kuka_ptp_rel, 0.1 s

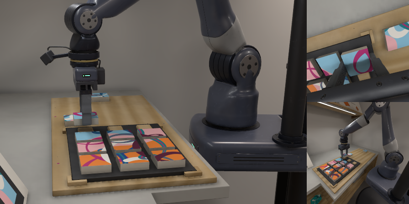R joints -27 32 90 0 59 15, 449 199 61, -1 0 -100, 21 -98 0, 54. Torso joints 426. Camera 323 1143 338, -3 -97 -25, -100 3 2

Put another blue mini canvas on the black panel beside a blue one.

PTP_REL {A1 -0.03, A2 0.61, A3 0.09, A4 0.00, A5 -0.70, A6 0.02}
GRIP(45.4)
